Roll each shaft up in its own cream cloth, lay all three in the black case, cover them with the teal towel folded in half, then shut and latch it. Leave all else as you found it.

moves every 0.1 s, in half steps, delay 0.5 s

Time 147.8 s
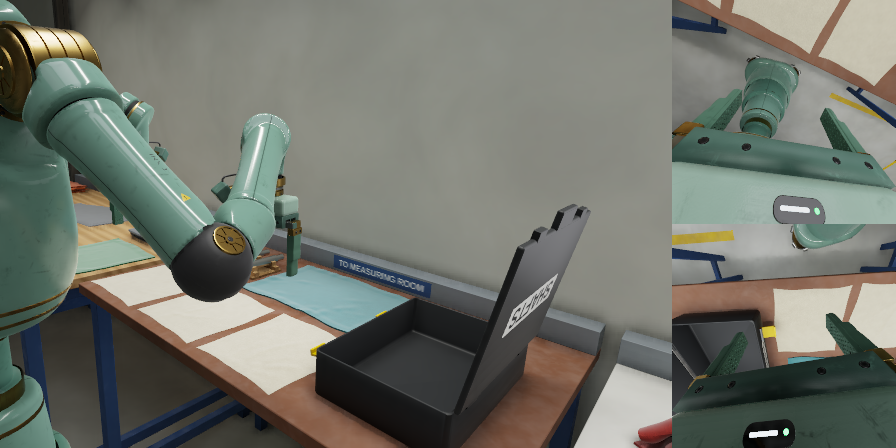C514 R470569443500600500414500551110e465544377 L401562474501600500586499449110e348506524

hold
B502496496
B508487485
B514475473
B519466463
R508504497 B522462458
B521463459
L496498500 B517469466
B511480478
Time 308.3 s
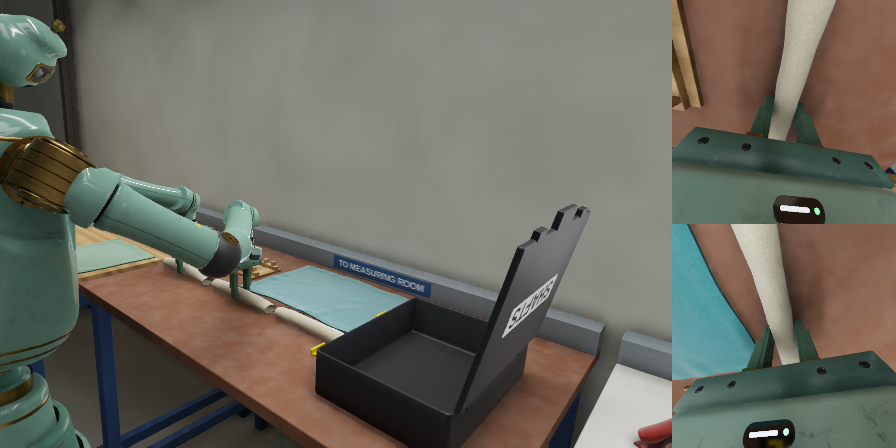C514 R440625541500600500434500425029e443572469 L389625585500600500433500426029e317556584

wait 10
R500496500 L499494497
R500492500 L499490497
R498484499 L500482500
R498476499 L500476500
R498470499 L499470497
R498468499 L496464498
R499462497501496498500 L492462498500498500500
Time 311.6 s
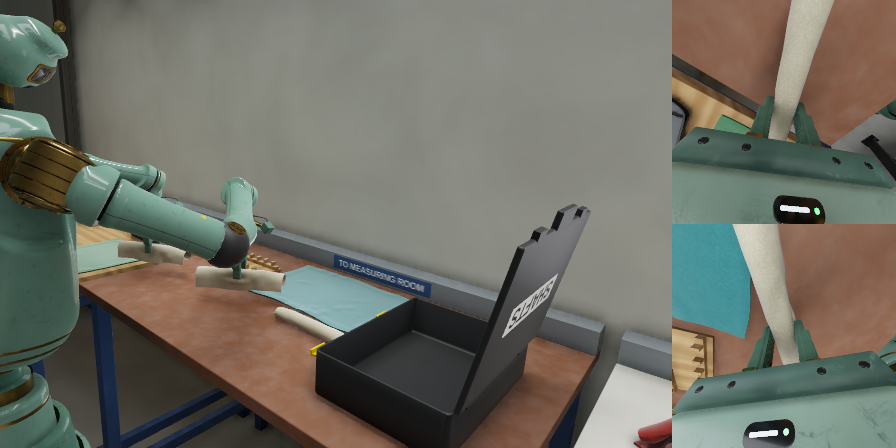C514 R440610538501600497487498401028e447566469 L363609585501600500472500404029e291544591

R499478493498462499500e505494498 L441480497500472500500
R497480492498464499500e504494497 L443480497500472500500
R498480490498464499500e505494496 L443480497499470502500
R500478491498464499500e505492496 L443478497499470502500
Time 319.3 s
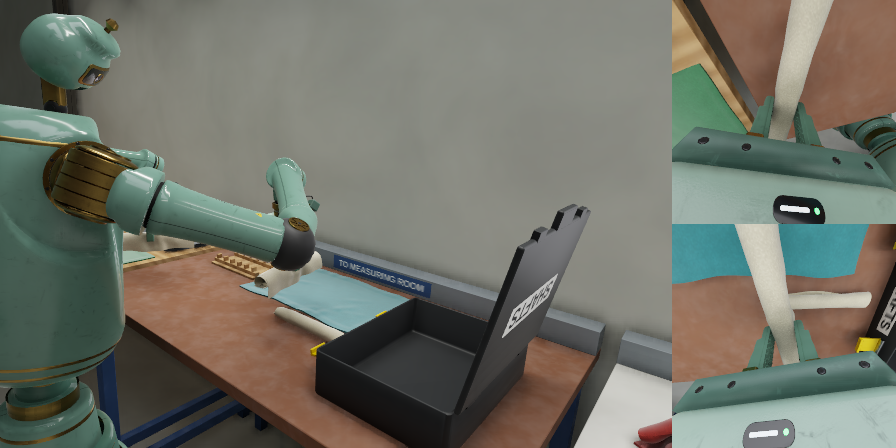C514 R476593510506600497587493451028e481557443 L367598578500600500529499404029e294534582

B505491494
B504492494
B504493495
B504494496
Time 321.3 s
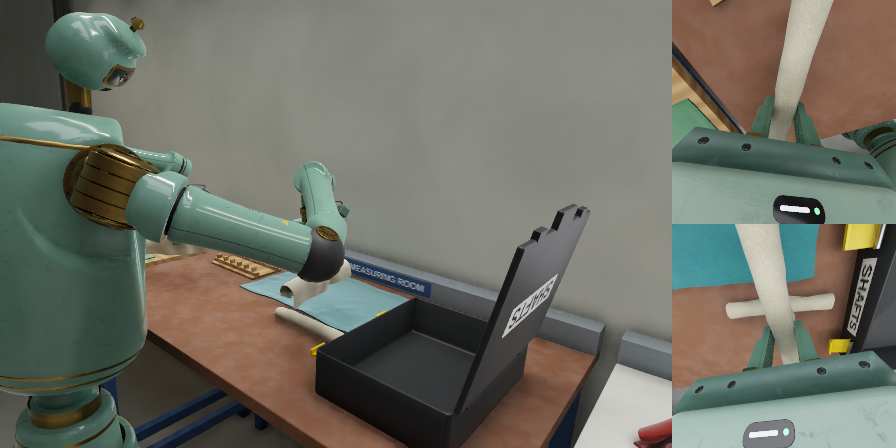C514 R493593498506600496583493445028e494557430 L388598572500600500523500403029e316534581

B505492494
B505493495
B504494496
B503495496
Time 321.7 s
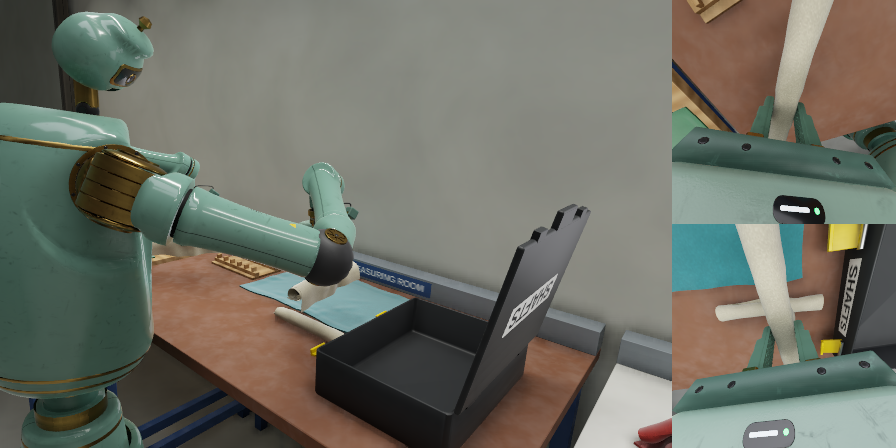C514 R498593494506600496582493444028e497557426 L394598570500600500521500402029e323534580

B502497497
B501498498
hold
B501499499
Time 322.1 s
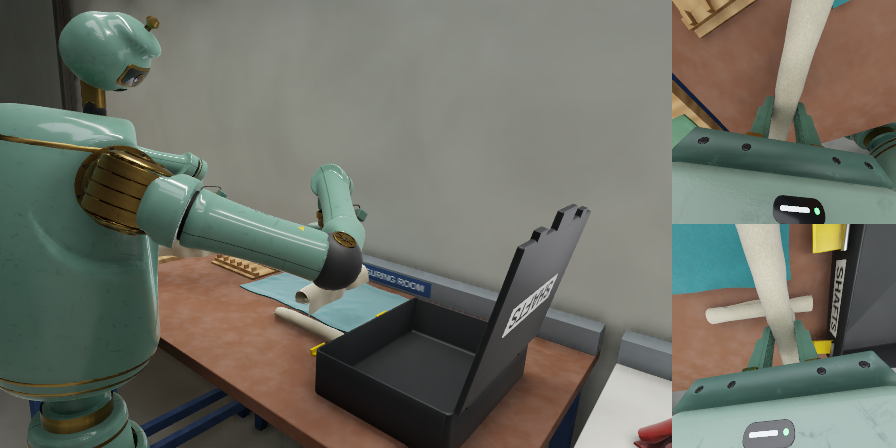C514 R502593491505600496581493442028e500557423 L400598568500600500519500402029e329534580

B501498499
B502496498
B503495496
B504494495
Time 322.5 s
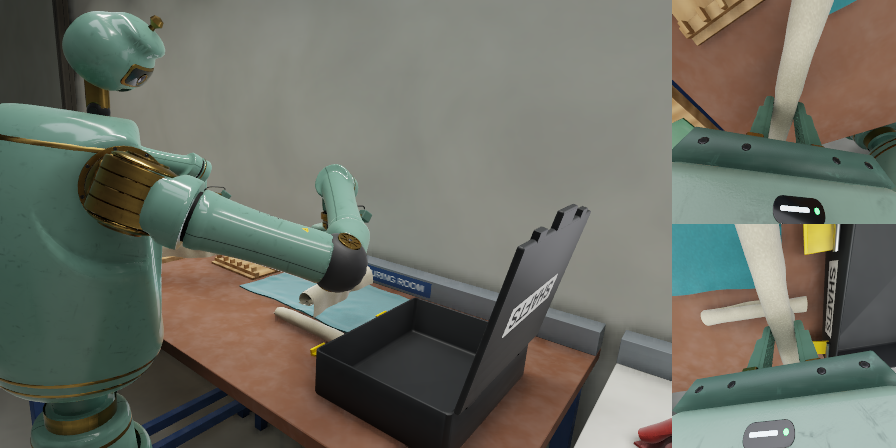C514 R504593489505600496581493442028e502557421 L403598568500600500519500402029e331534579

B504493495
B505491494
B505491494
B505491493
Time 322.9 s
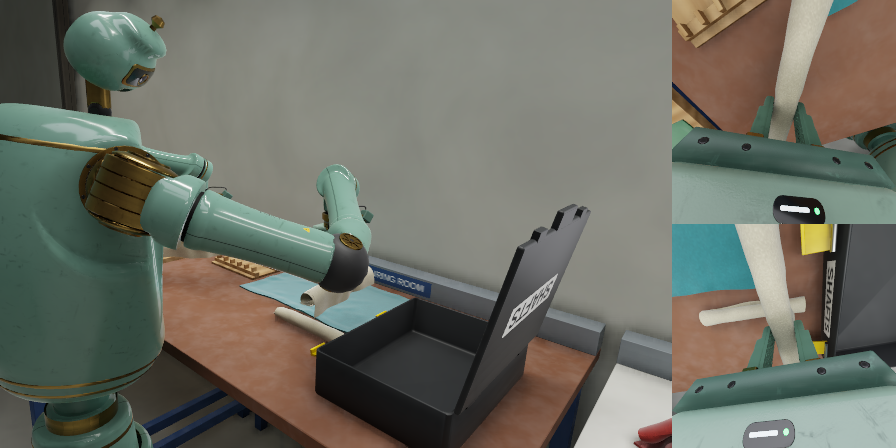C514 R505593488506600496581493441028e503557420 L404598567500600500518500402029e333534579

B505491493
B505491494
B505492494
B505492494
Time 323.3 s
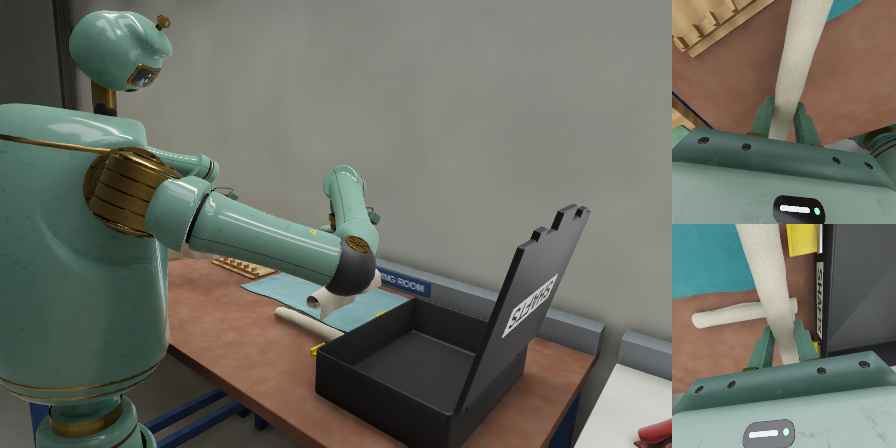C514 R509593485505600496580493440028e506557417 L409598565500600500517500401029e338534579

B504493495
B504494496
B503496497
B502497498
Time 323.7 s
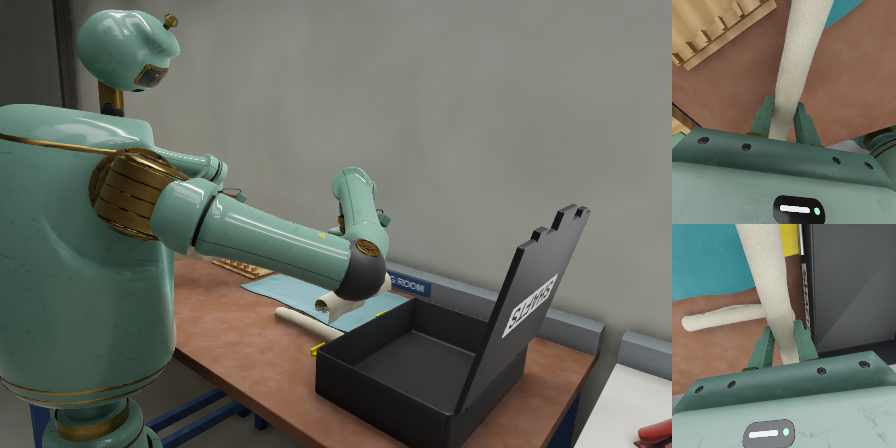C514 R514593480505600496579493438028e509557413 L416598563500600500515500401029e345534577

hold
hold
B501499499
B502497497
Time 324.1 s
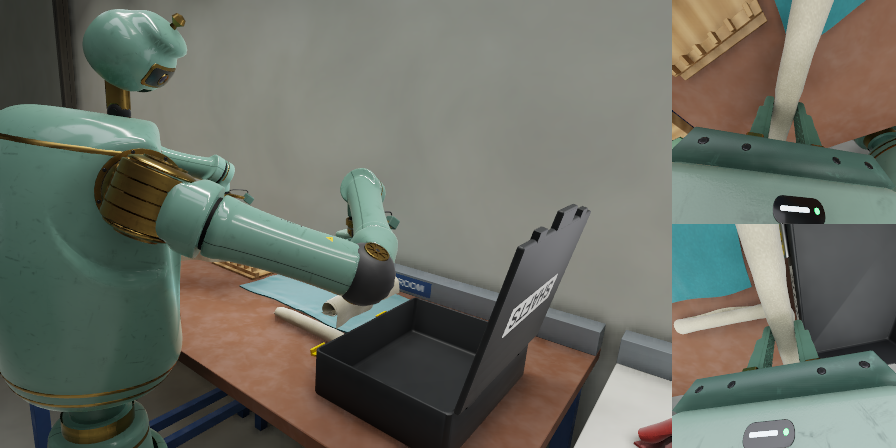C514 R518593477505600496578493437028e512557409 L421598561500600500513500401029e350534577

B502495496
B503494496
B504493495
B505493495
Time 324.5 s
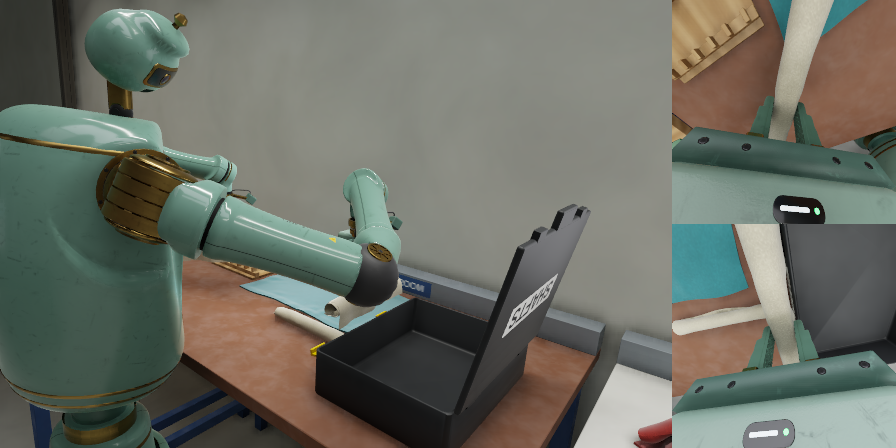C514 R519593476505600496577493437028e512557409 L422598560500600500513500401029e351534576

B505492494
B505491494
B505491493
B505491493
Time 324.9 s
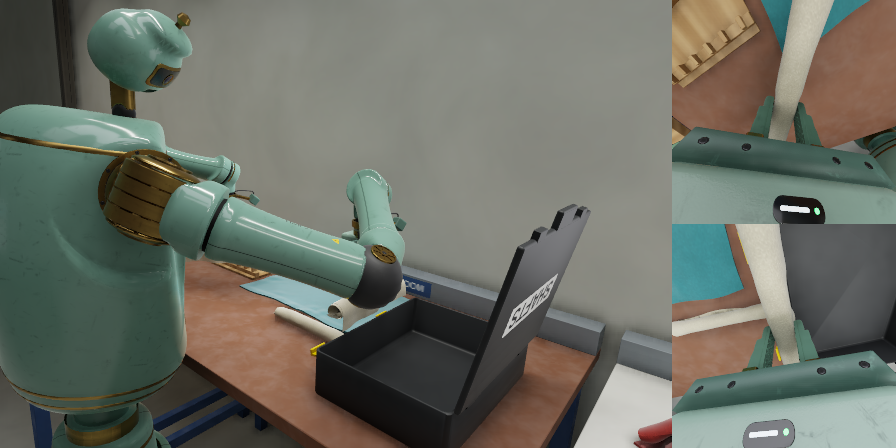C514 R521593474505600496577493436028e514557406 L425598559500600500512500401029e354534576

B505491494
B505492495
B504493495
B503495496
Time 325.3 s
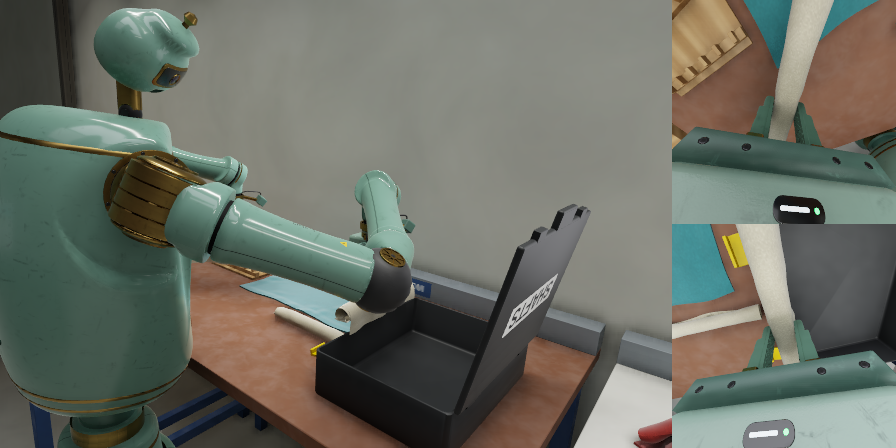C514 R525593470505600496576493435028e517557403 L430598557500600500510500401029e360534575

B503496497
B502497498
hold
hold
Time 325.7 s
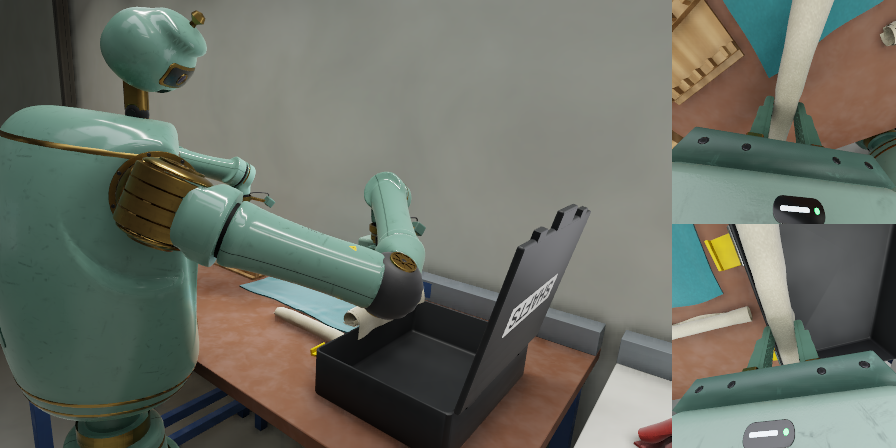C514 R529593466505600496574493434028e520557398 L436598554500600500508500400029e366534573

hold
hold
hold
hold
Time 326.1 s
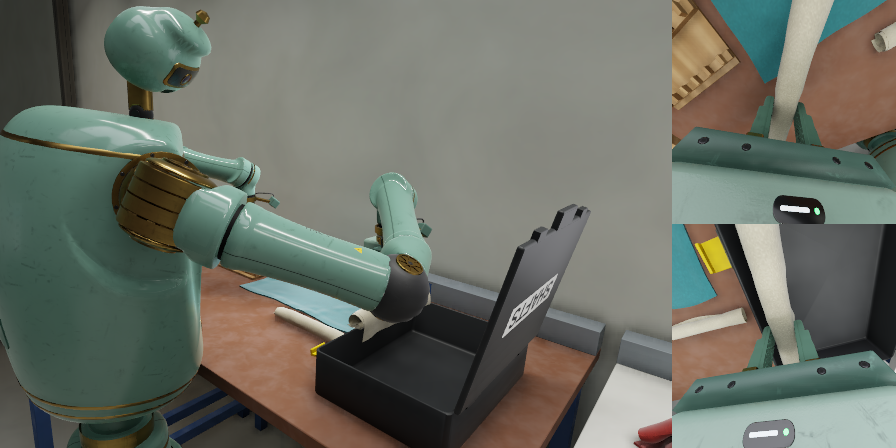C514 R531593463505600496574493433028e521557396 L439598553500600500507500400029e370534573

hold
hold
hold
R504500493
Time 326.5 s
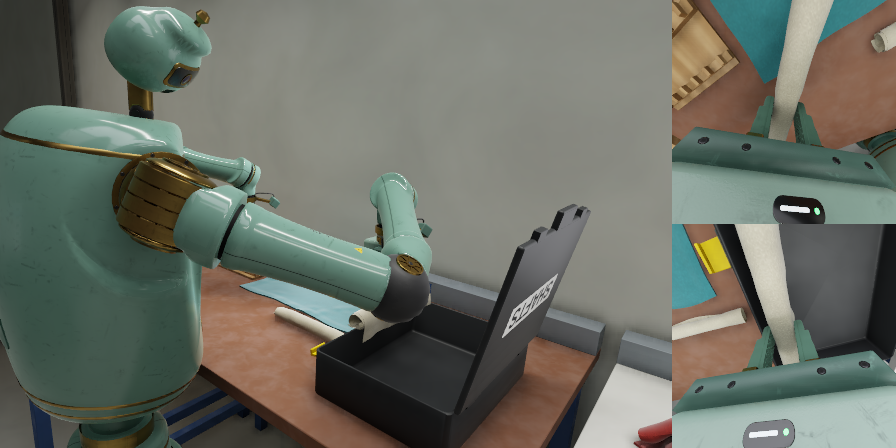C514 R531593463505600496574493433028e521557396 L439598553500600500507500400029e370534573

R512506486498500499500
R526516475499498497500
R535522466497498496500
R540528462497498496500
R543530461497498496500
R543530459497498496500
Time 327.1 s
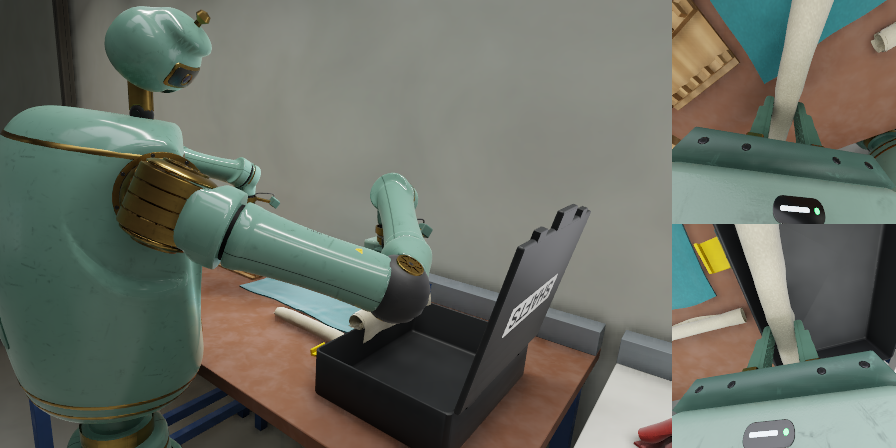C514 R532594463505600496574493433028e521557396 L439598553500600500507500400029e370534573

R543530459497498496500
R539530464498498495500
R534532468498498495500e482532491
R525532477e482530495
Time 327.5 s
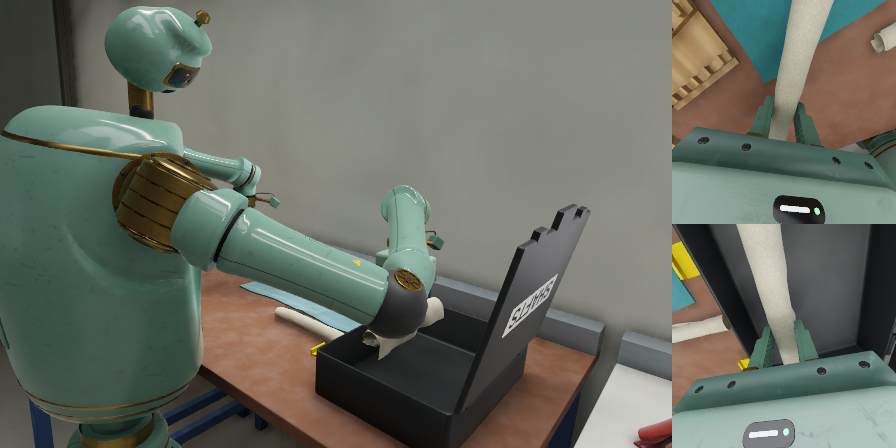C514 R539599457507600494574491434028e520562392 L439598553500600500507500400029e370534573

R516532486e486524497
R510530489e489518499
R507528490e489516499
R509520491e492510498
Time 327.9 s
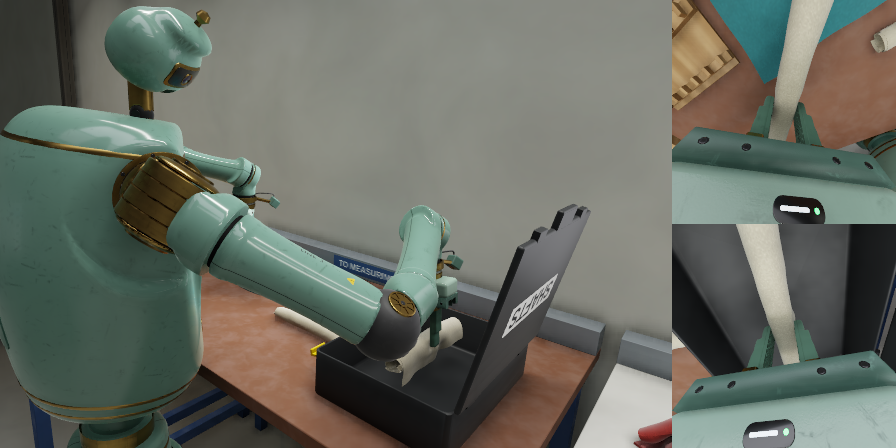C514 R548607449509599492575488435028e517567387 L439598553500600500507500400029e370534573

R510514489e496506498
R511510488e498504495
R514506487e500502496
R514504487e499500497
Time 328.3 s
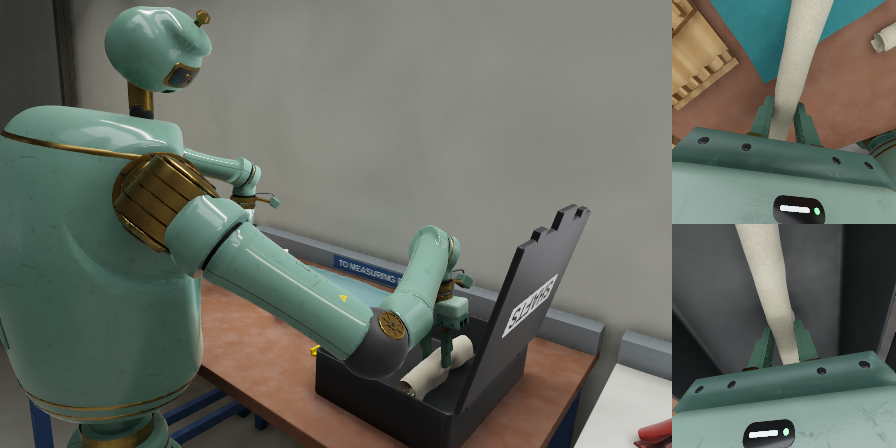C514 R552615445510599491575486436028e514573387 L439598553500600500507500400029e370534573

R511504488e499500497
R507502490e499500497
R505500494e501500498
Re503498499
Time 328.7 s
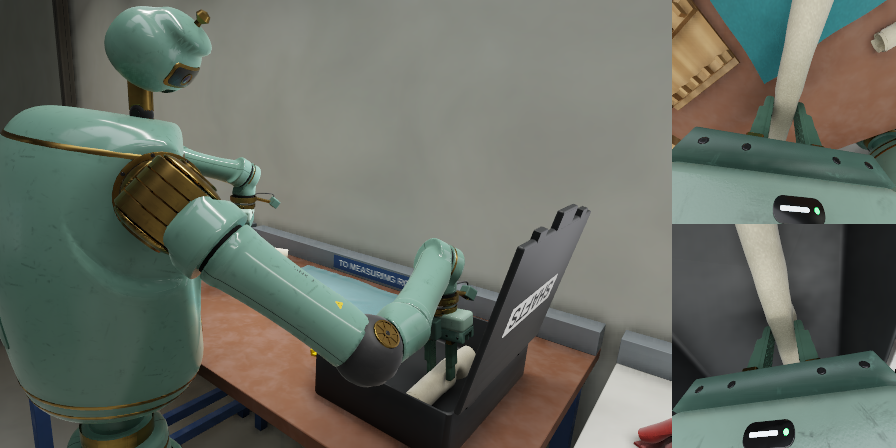C514 R555620443510599491575486436028e512575386 L439598553500600500507500400029e370534573

R499496497
hold
R498494499
hold
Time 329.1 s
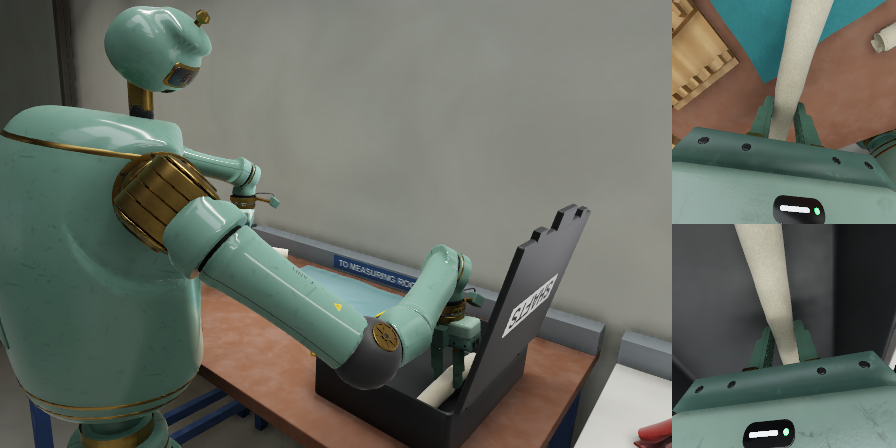C514 R557622441510599491575486436028e512576385 L439598553500600500507500400029e370534573

hold
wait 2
R498496499
R498498499
R498500499
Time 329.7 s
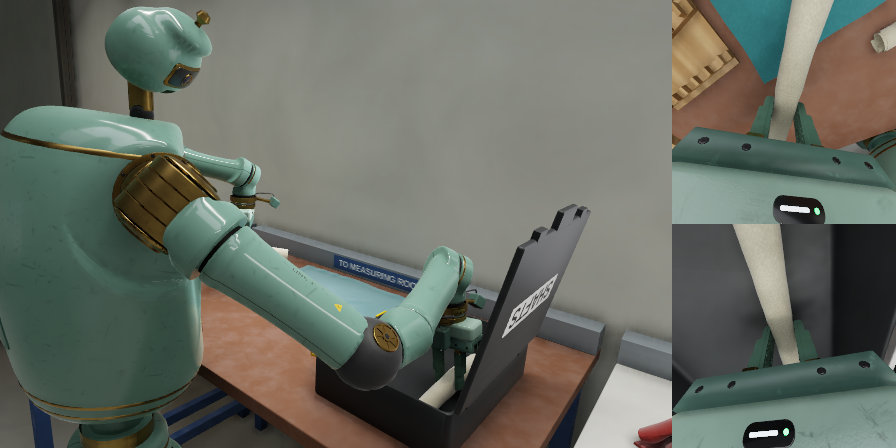C514 R558622440511599491575486436028e512576385 L439598553500600500507500400029e370534573

R498502499
R498502499
R498500499
R498500499
R498504499
R498494499
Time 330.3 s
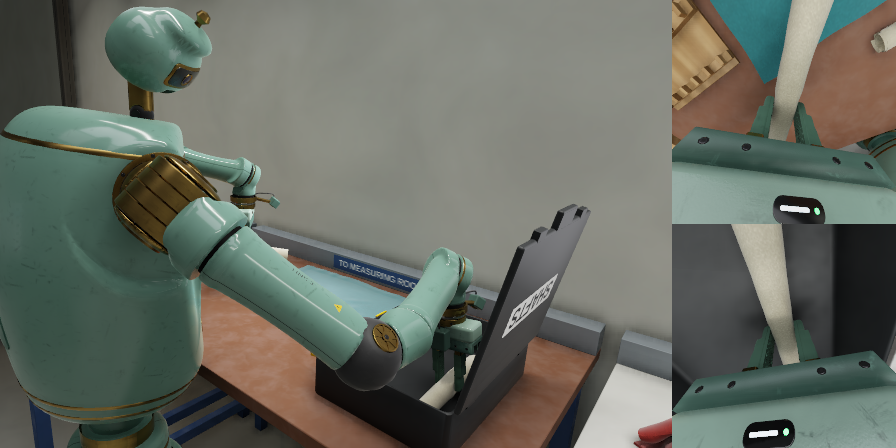C514 R558623440511599491575486436028e512576385 L439598553500600500507500400029e370534573

hold
hold
hold
hold
hold
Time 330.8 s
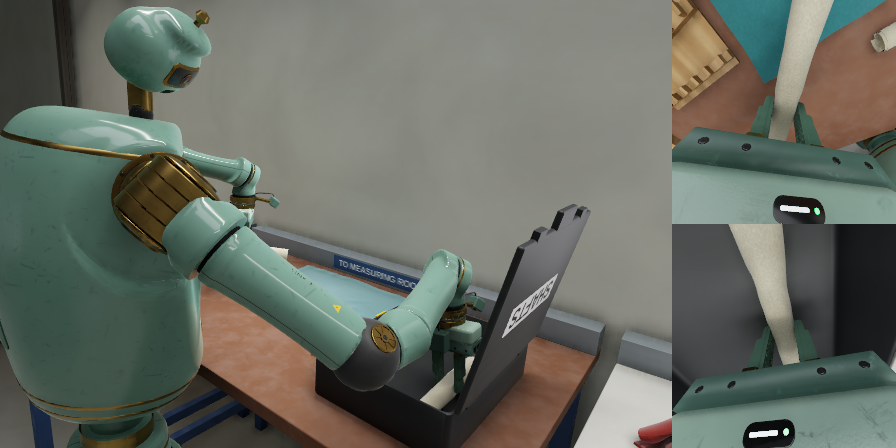C514 R558624440511599491575486436028e511576386 L439598553500600500507500400029e370534573

hold
R499496497
hold
R498498499498500499508
hold
R498502499500500500510
R501502498500500500504
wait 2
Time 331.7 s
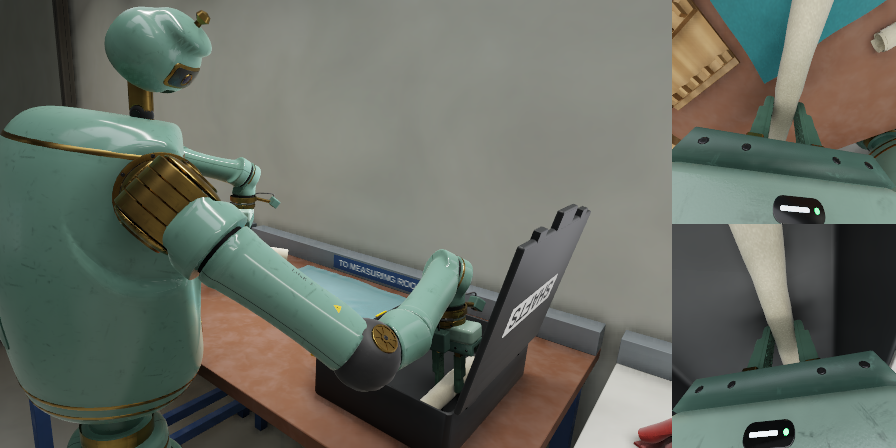C514 R558624440511599491575486436028e512576385 L439598553500600500507500400029e370534573

R498498499502500501506
hold
R498496499500500500500
R497488501
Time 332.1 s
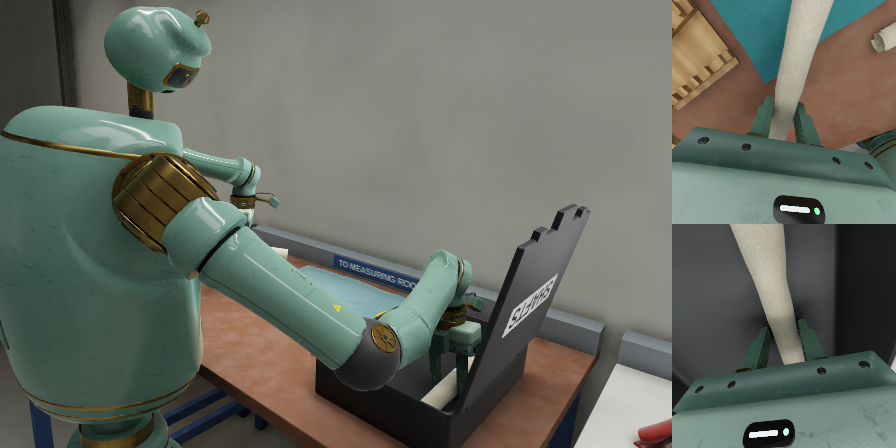C514 R558624440511599491575486436032e511576386 L439598553500600500507500400029e370534573

R497478501
R496472500
R496470500
R497474501
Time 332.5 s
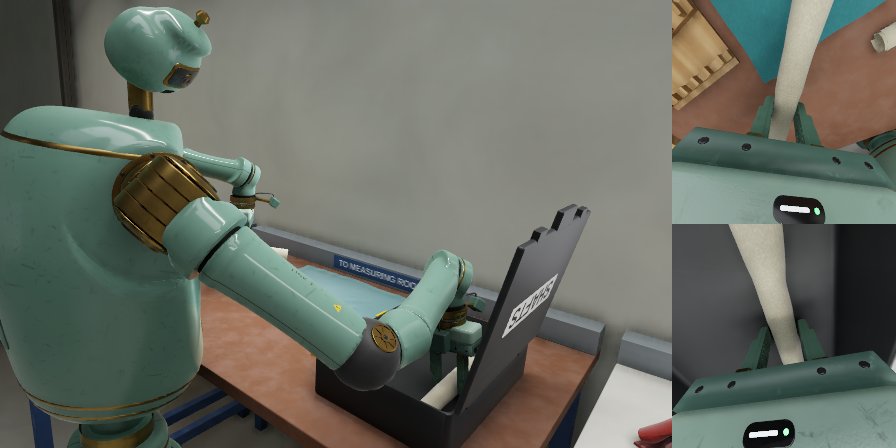C514 R558624440511599491575486436039e512576386 L439598553500600500507500400029e370534573

R497480501
hold
hold
hold
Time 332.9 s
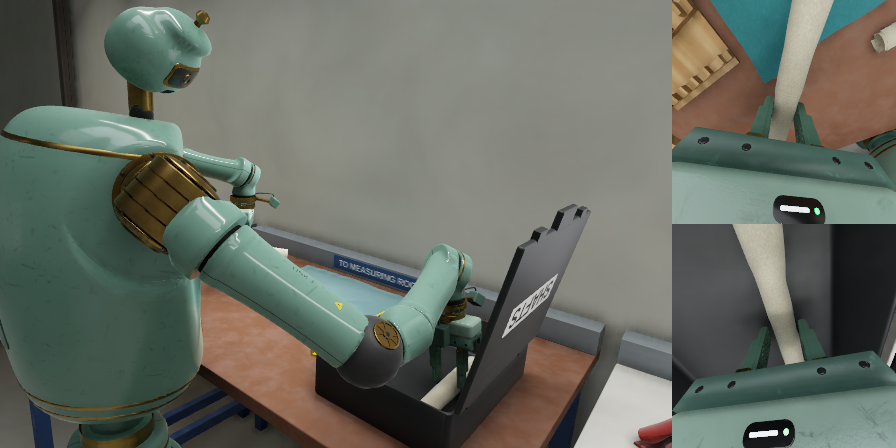C514 R557620441511599491575486436039e512575385 L439598553500600500507500400029e370534573

R497492501500502500500
R493484505500506500503
R488472510502512501500
R482462513502516501505
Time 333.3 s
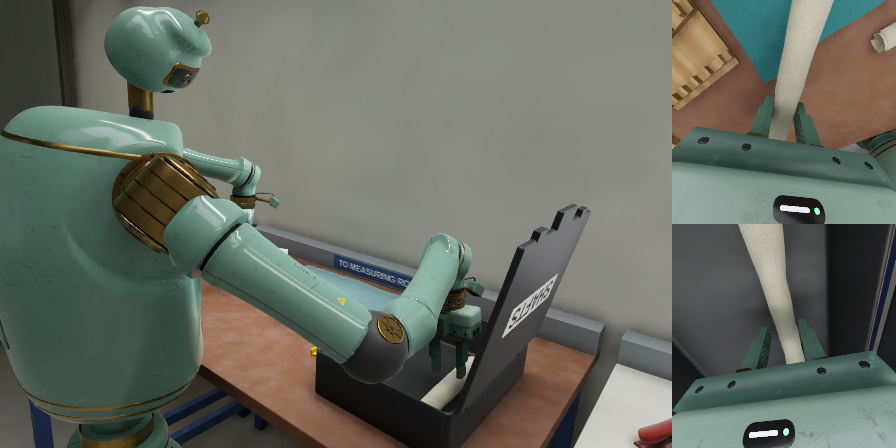C514 R557616441511599491575486436039e514573385 L439598553500600500507500400029e370534573

R476452517503520499500
R471448521503526499500
R468456526502528501500
R465466529502530501503
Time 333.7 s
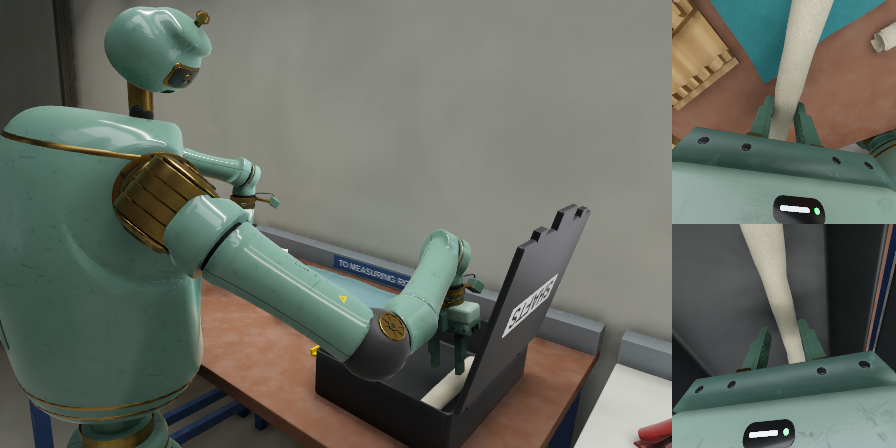C514 R556614442510599490573486433042e514572385 L439598553500600500507500400029e370534573

R458476533502532501500
R452486536504534502500
R451492538504534502500
R450494540504534502503e504492527
